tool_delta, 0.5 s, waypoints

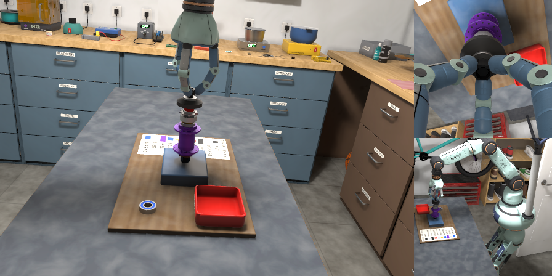R -14 202 719, -1 100 0, 66 0 -75, 14, tips 0 -15 146, 13 7 146, -13 8 146. Base. Camera 1271, 4 40 92, 100 -9 0

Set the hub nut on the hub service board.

R499500499500499366486t500511494i484491490m515491491
